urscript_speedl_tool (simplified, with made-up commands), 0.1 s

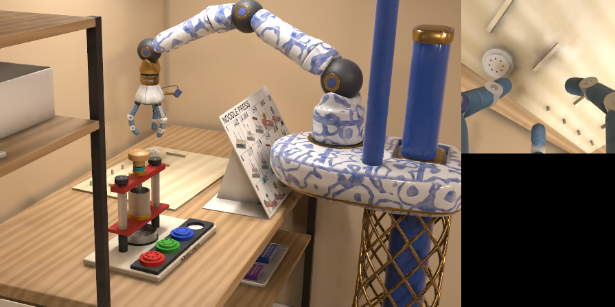R -237 602 2049, -1 100 1, -21 1 -98, 68, tips 0 -42 147, 36 21 147, -36 21 146. Base. Camera 725, 1 31 95, 100 -3 0

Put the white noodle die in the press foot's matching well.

speedl(in_tool([-0.061, -0.179, 0.122, 0.00, 0.01, 0.12]), a=5)
rq_move(133)
set_thumb([0.000, 0.000, 0.000])
set_index([0.000, 0.000, 0.000])
set_middle([0.000, 0.000, 0.000])
set_base([0.000, 0.000, 0.00])
